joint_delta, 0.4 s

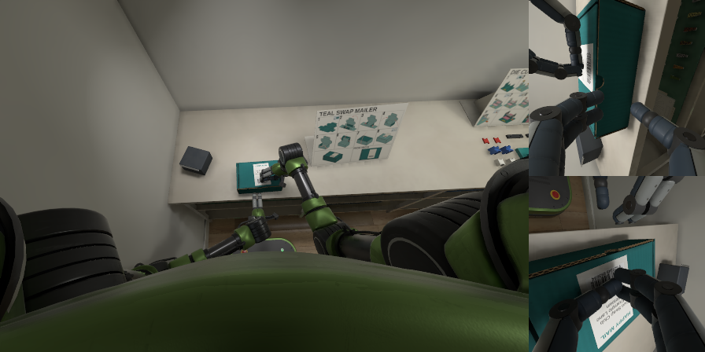R joints -15 1 87 3 -89 -76, 444 -23 100, -4 68 -73, 1 73 68, 0, tips 0 -3 142, 12 5 146, -12 5 146. L joints -62 -19 94 -19 -67 69, 351 13 73, 86 1 -50, -50 -1 -86, 31, tips 0 25 146, 12 -23 146, -12 -23 146. Torso joints 797. Base. Camera 91 -4 978, 39 -2 -92, -6 -100 0

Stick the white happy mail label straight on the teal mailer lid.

R499502460500539498500t500502499i500496498m500497498 L440390640492452553508t500504500i500496500m500496500 B500500500
